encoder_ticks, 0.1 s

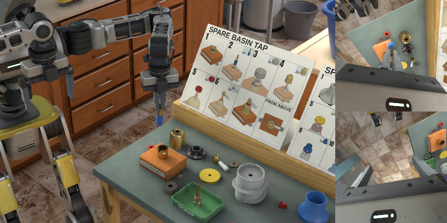R joints 121 16 -86 98 -59 98 -95, 341 -6 341, 0 0 -100, 0 100 0, 110. L joints 93 86 -84 124 95 -97 17, 325 356 181, -1 0 -100, 37 93 0, 7. Torso joints 395. Base. Camera 1459 -408 1052, -69 48 -55, 57 82 0
3424,2235,1073,3163,1382,3163,966,110,3101,3027,1095,3460,3133,940,2240,7,395,0,0,2048

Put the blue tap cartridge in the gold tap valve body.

3425,2235,1073,3163,1383,3163,966,110,3162,2953,1041,3406,3142,939,2574,0,394,0,0,2048
